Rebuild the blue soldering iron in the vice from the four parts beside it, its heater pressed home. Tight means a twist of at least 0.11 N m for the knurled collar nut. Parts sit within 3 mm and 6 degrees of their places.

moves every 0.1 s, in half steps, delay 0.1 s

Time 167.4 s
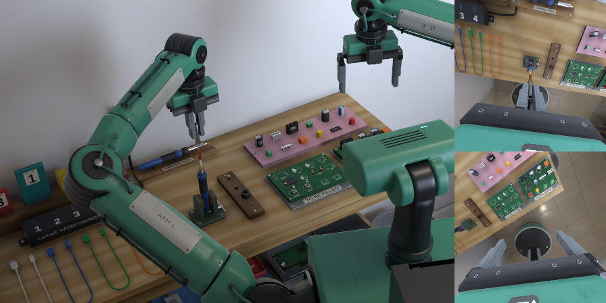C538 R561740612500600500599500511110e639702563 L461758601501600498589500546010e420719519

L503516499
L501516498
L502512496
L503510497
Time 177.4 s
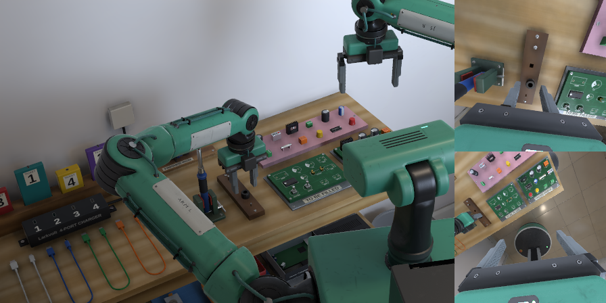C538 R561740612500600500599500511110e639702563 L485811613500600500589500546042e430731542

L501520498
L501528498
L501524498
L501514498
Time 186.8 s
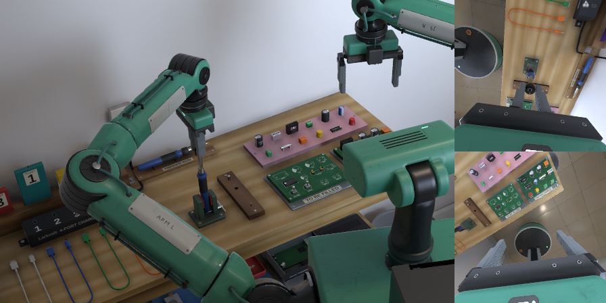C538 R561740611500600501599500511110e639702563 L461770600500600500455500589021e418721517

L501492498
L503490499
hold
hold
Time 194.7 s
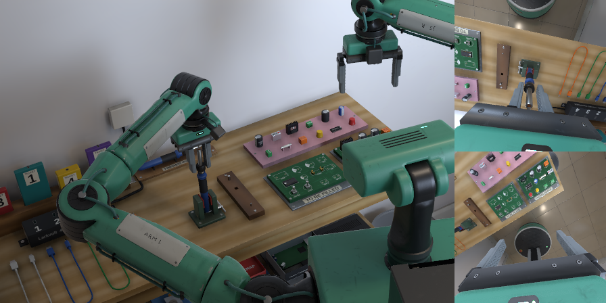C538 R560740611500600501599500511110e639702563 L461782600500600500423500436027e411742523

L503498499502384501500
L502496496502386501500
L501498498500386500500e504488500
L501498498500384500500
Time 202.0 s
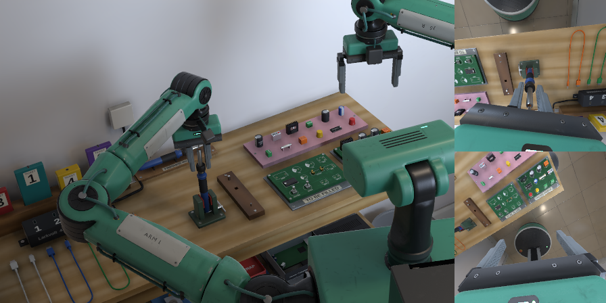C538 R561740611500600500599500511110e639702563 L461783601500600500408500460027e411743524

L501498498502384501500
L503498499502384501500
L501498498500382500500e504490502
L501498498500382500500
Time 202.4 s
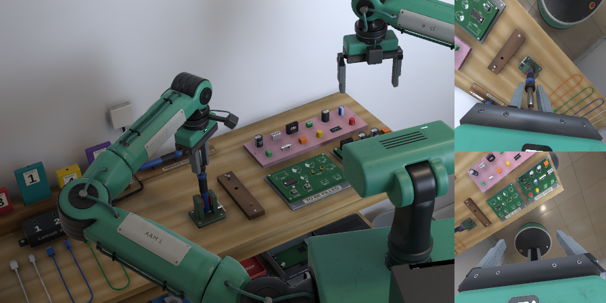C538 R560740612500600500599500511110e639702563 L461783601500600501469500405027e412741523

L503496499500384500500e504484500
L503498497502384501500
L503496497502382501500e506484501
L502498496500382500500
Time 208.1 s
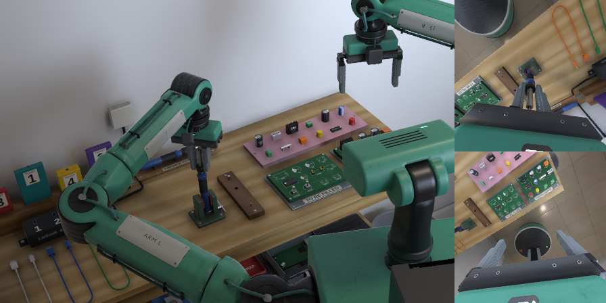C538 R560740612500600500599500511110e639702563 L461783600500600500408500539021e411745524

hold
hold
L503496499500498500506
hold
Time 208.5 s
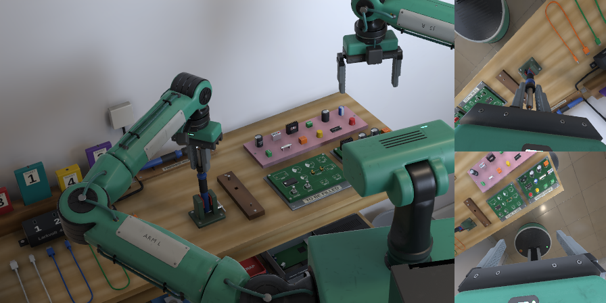C538 R560740612500600500599500511110e639702563 L461783600500600500409500541022e411745524

hold
hold
L501498498502476501500
L501498498502432501500e503492499
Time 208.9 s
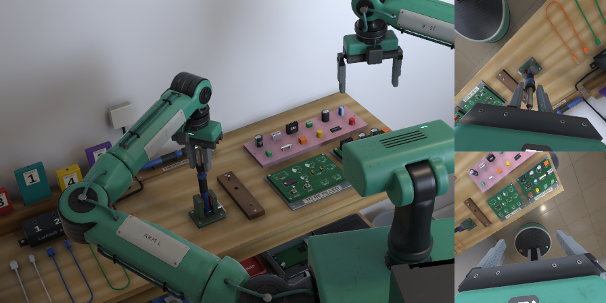C538 R561740612500600500599500511110e639702563 L461783601500600500406500535027e411745524

L501498498500396500500
L503498497500384500500
L503498497500384500500e504488502
L503498499502384501500
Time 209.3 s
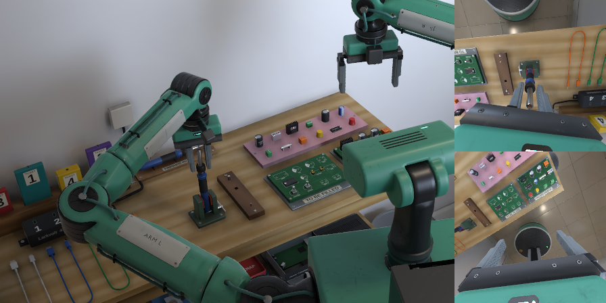C538 R560740612500600500599500511110e639702563 L461783600500600500409500460027e411743523

L503496499502384501500
L501498498500384500500e504488500
L501498498500382500500
L502496496500382500500
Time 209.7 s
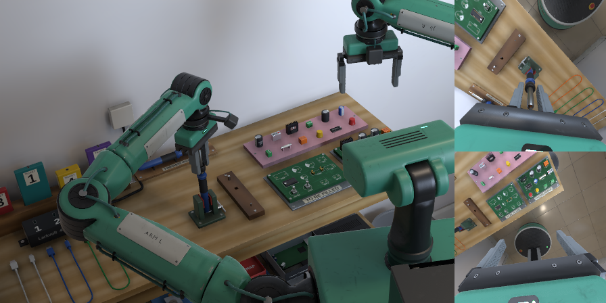C538 R561740612500600500599500511110e639702563 L461783601500600500469500405027e412741523

L503498497502384501500e504488500
L501498498502384501500
L503496499500384500500e506484501
L501498498500382500500
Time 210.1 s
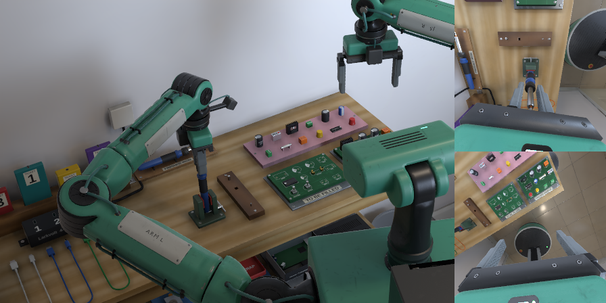C538 R560740612500600500599500511110e639703563 L461783601499600501549501413027e412739522

L503498499500382500500e506484501
L503498499500384500500
L503496499502384501500
L502498496502384501500e504486500
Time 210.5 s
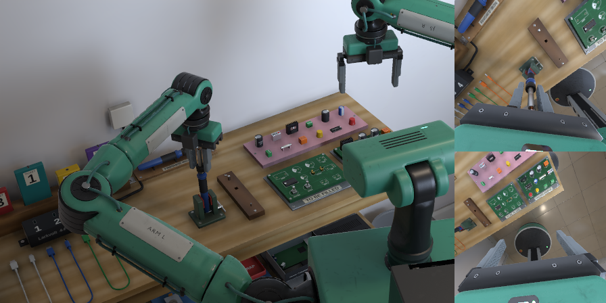C538 R561740612500600500599500511110e639702563 L461783601499600500598501478027e413736522

L502498496500382500500
L503496497500384500500e507482499
L503498499502384501500
L503498499502384501500e507484499
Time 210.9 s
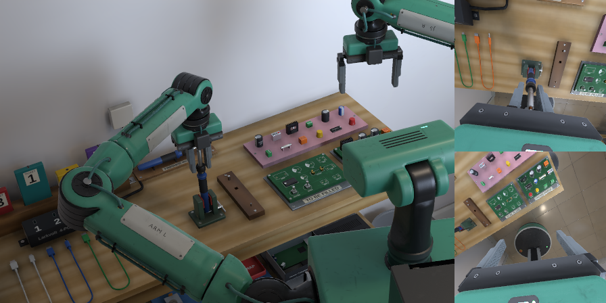C538 R561740612500600500599500511110e639702563 L461783601499600500582501557027e414733521

L501498498500382500500
L501496498500382500500e507482499
L503496499502382501500
L503498497502384501500e508482497
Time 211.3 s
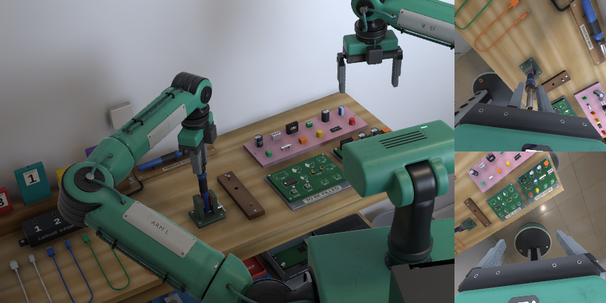C538 R560740612500600500599500511110e639702563 L461783601499600499512501599027e415729520

L503498497502384501500
L501498498502384501500e510480498
L501498498502408501500
L502498496500452500500
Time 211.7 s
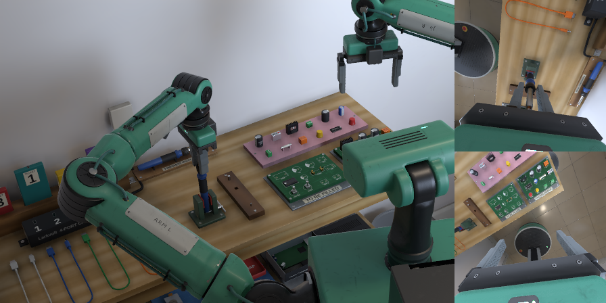C538 R561740612500600500599500511110e639702563 L461783601499600500439500579027e416725519

hold
hold
L503498499502500501491
hold
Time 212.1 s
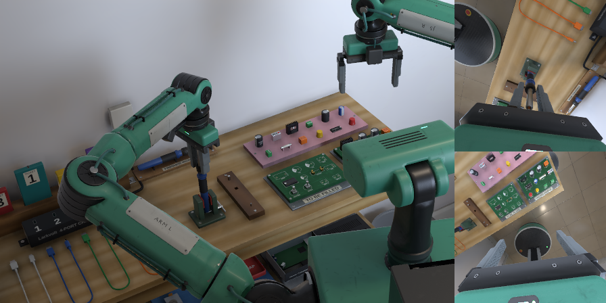C538 R560740612500600500599500511110e639702563 L461783600500600500434500575021e416725519

L503498499
hold
L503498499500526500500
L503498499500570500500e499510508
L503498499498604499500
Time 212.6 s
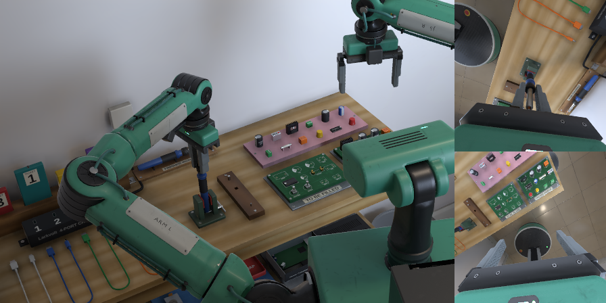C538 R560740612500600500599500511110e639702563 L461783600499600500444500583021e416726519

L503498499498616499500
L503498497500618500500e496518509
L503498497500618500500
L503498497498616499500
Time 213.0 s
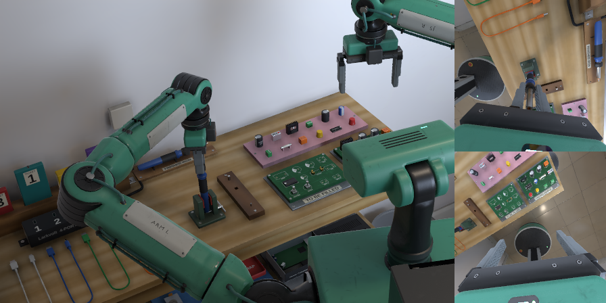C538 R560740612500600500599500511110e639702563 L461783601499600500522500597021e414730520

L503498497498616499500e498516510
L502498496498616499500
L502498494499618502500e499512508
L502498494499618502500
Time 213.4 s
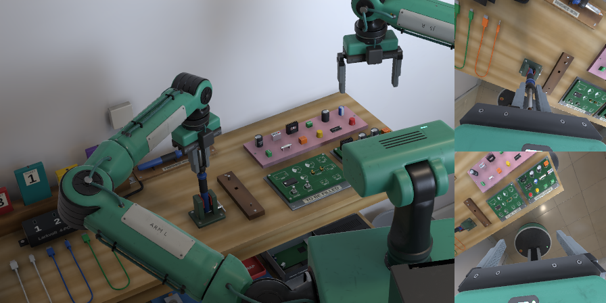C538 R561740612500600500599500511110e639702563 L461783601499600500587500549021e413734521

L502498494497616501500e499514508
L502498494497616501500
L502498496497616501500e499512508
L500498496498618499500
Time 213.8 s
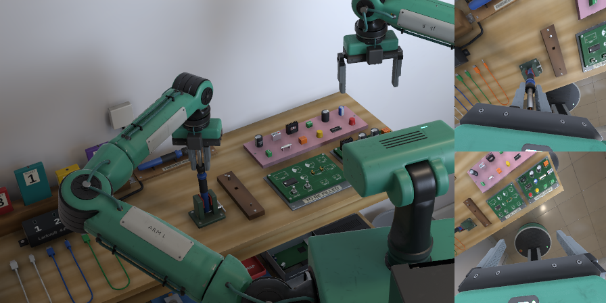C538 R561740612500600500599500511110e639702563 L461783601499600501595501469021e413737522

L500498496497618501500e499510506
L500498496499616502500
L500498496499616502500
L499496497500616500500e499512506
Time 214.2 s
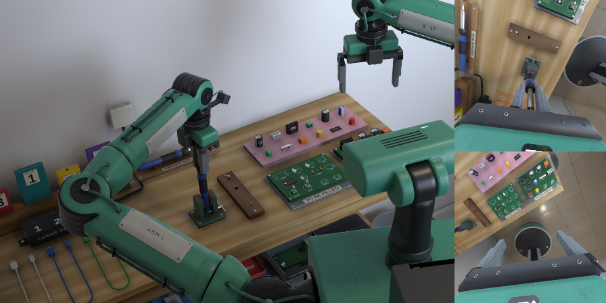C538 R561740612500600500599500511110e639702563 L461783601499600501540501408021e412740522

L499496497499616502500
L499496497499616502500e499508506
L499496497499616502500
L499496497500618500500e501508507
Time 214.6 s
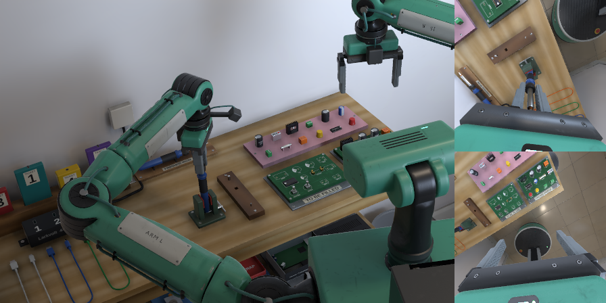C538 R561740612500600500599500511110e639702563 L461783600500600501459501409021e411742523

L499496497500618500500
L498496499499618502500
L500496500499616502500e502508510
L500496500500616500500
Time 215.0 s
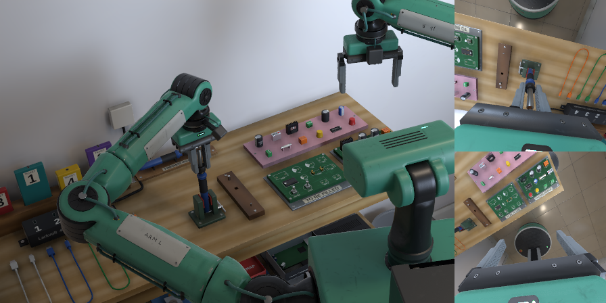C538 R561740612500600500599500511110e639702563 L461783600500600500405500469021e411744524

L500496500500618500500e503504508
L501496498500592500500
L501496498500546500500
hold
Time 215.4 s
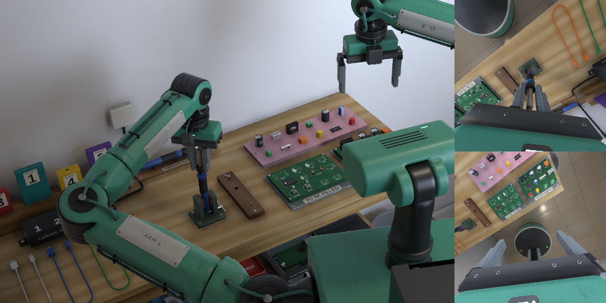C538 R560740612500600500599500511110e639702563 L461783600500600500408500539021e411745524

hold
L503496499502500501506
hold
hold
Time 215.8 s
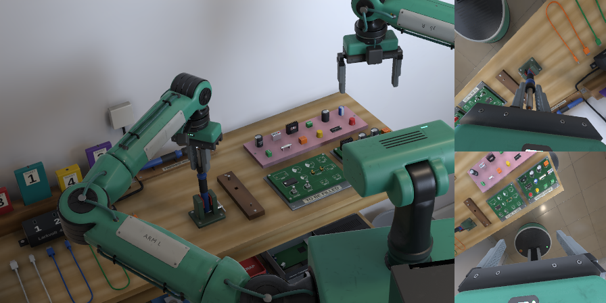C538 R560740612500600500599500511110e639702563 L461783600500600500409500541027e411745524

hold
L503498499500492500500
L501498498500454500500
L501498498500410500500e504492502
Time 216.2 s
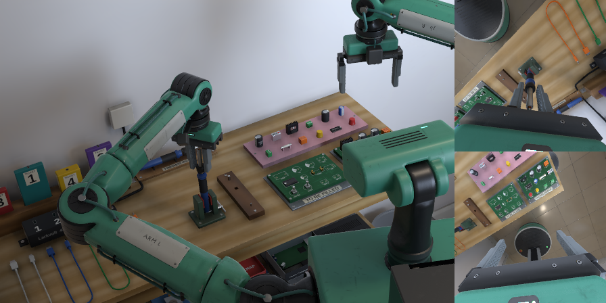C538 R560740612500600500599500511110e639702563 L461783601500600500407500536027e411745524

L501498498500388500500
L503496499500384500500e504490502
L503498497500384500500
L503498497502382501500e504486500
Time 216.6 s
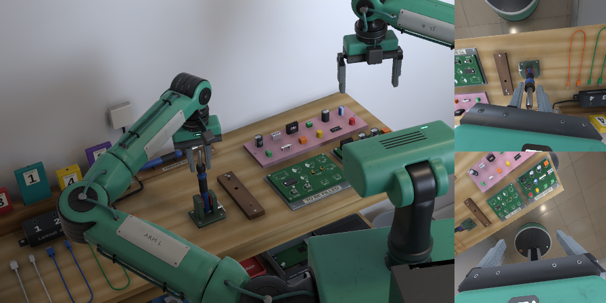C538 R560740612500600500599500511110e639702563 L461783601500600500408500460027e411743523

L503498499502382501500
L503496499500382500500
L501498498500384500500e504490502
L501498498500384500500
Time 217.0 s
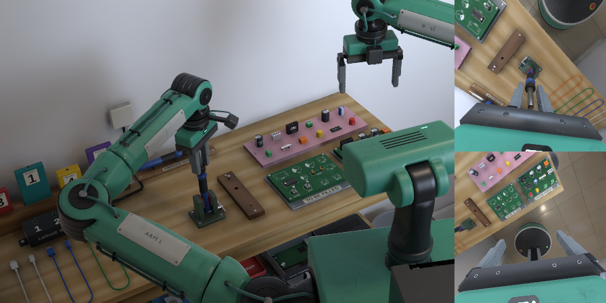C538 R561740612500600500599500511110e639702563 L461783601500600501469500405027e411741523

L502498496502384501500e504486500
L503498497500384500500
L503496499500384500500e506484501
L501498498500382500500
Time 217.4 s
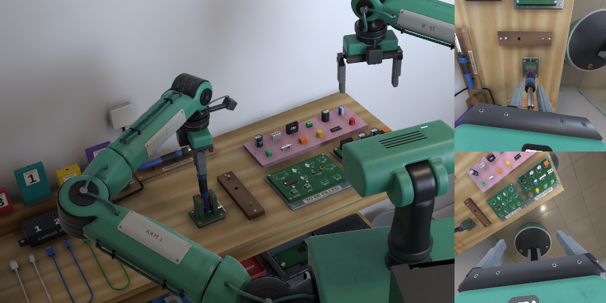C538 R561740611500600500599500511110e639702563 L461783600499600500549501413027e412739522

L501496498502384501500e506484501
L502498496502384501500
L503498499500384500500e506484501
L503498499500382500500
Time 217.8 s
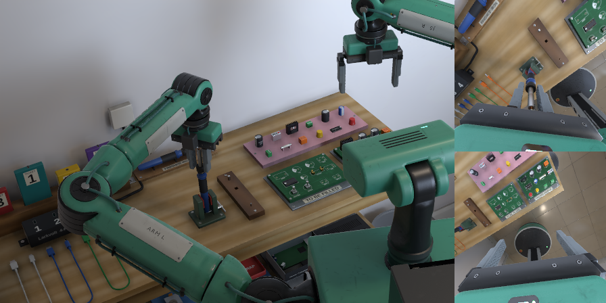C538 R560740611500600500599500511110e639702563 L461783600499600500598501478027e413736521

L503496499500382500500e506486501
L503496497502382501500
L502498496502384501500e507484499
L501498498502384501500
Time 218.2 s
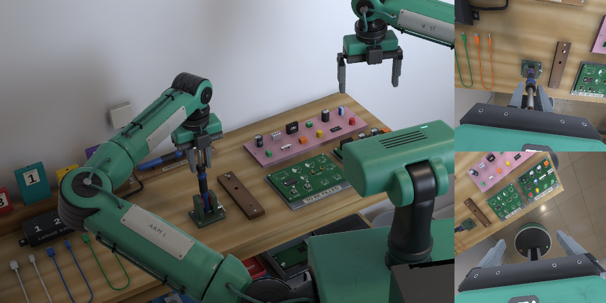C538 R561740612500600500599500511110e639702563 L461783600499600500582501558027e414733521

L501498498500384500500e507482499
L503498499501384498500
L503496499502382501500e509480500
L503498497502384501500
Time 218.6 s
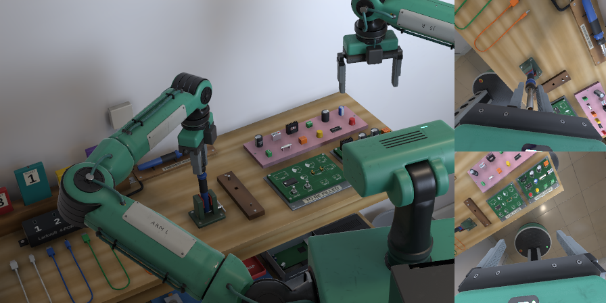C538 R561740612500600500599500511110e639702563 L461783601500600500512500599027e415729520

L503496497502384501500e510480498
L501498498500390500500
L501496498500428500500
hold
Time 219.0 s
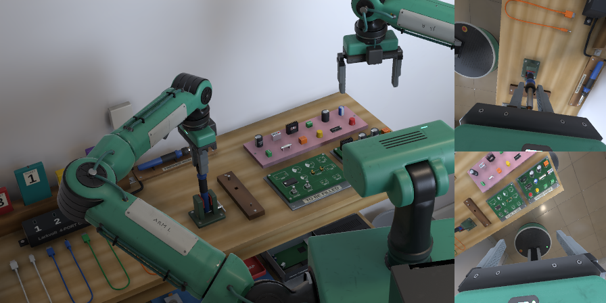C538 R561740612500600500599500511110e639702563 L461783600500600499438500578027e416726519

hold
L503498499502500501486
hold
L503500499
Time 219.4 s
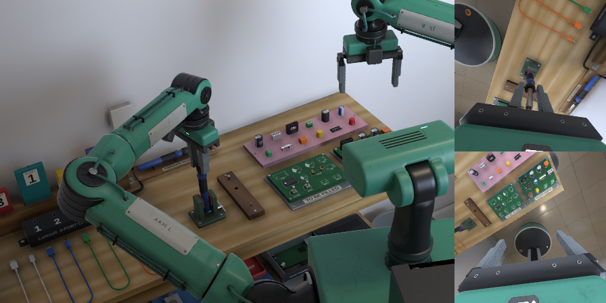C538 R560740612500600500599500511110e639702563 L461783600500600500434500575021e416726519

hold
hold
L503500499500500500504
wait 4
L503500499500548500500e501504507
L503500499500594500500
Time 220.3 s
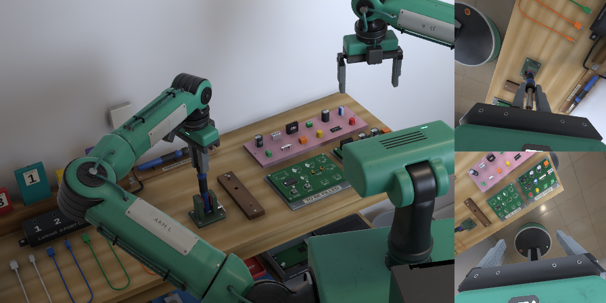C538 R561740611500600500599500511110e639702563 L461783600500600500443500582021e416726519

L503500499498616499500
L503500497498618499500e496518509
L503500497500618500500
L503500497500618500500
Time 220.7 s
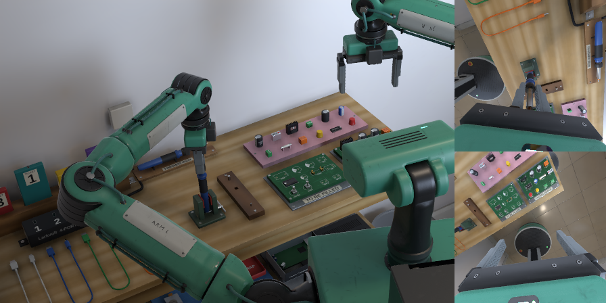C538 R561740612500600500599500511110e639702563 L461783601500600500522500598021e415730520

L502498496500618500500e496518509
L502498496497620501500
L502498496497618501500e499512508
L502498496497618501500
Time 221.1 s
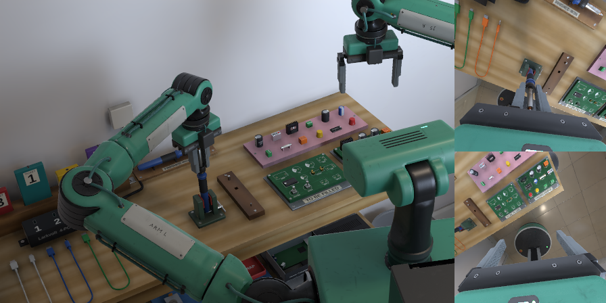C538 R561740612500600500599500511110e639702563 L461783601499600500587500549021e413734521

L502498496499618502500e499512508
L502498496499618502500
L502498496499616502500e499514508
L500498496497618501500
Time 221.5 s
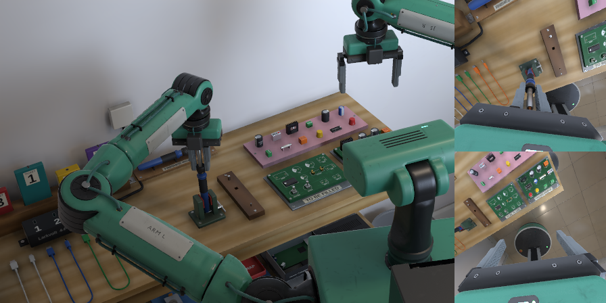C538 R561740612500600500599500511110e639702563 L461783601499600501595501469021e412737522

L500498496497618501500e499510506
L500498496499618502500
L500498496499616502500
L499498497499612502500e499510506
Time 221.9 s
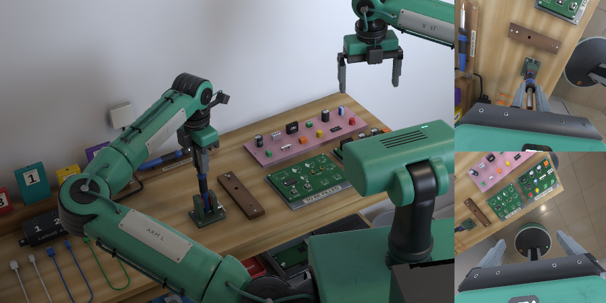C538 R561740612500600500599500511110e639702563 L461783601500600501541501409021e412740522

L499498497499588502500
L499498497500560500500
L499498497500544500500
L499498497499540502500
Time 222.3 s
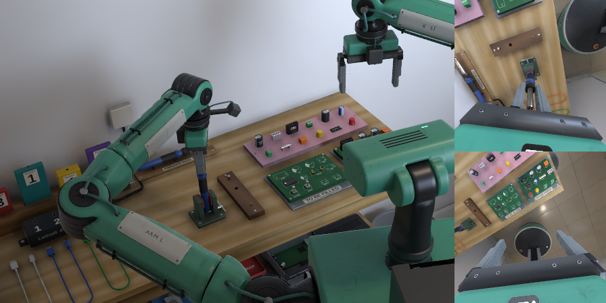C538 R561740612500600500599500511110e639702563 L461783601500600501493501400021e411741523

L499498497499540502500
L501498498499540502500e503498503
L501498498500540500500
L501498498500540500500
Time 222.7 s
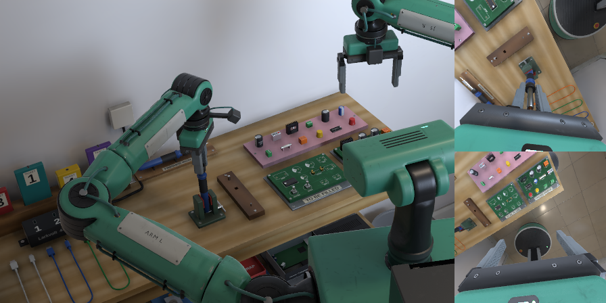C538 R561740612500600500599500511110e639702563 L461783601500600500465500406021e411741523

L501498498500538500500
L501498498499538502500
L501498498500500500500
hold
